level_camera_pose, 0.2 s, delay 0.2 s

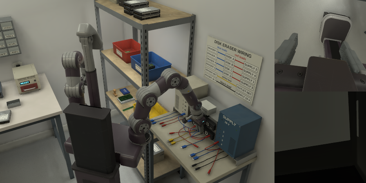R 368 1061 1284, 25 96 10, 46 -2 -89, 15. L -360 897 1505, 0 100 0, 95 0 -31, 94. Base. Camera 1138, -2 51 86, 100 4 0
R592765571525596510546498411015 L410724626500600500595500469094 B500500500

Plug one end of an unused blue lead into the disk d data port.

R593766570526596510545497411000
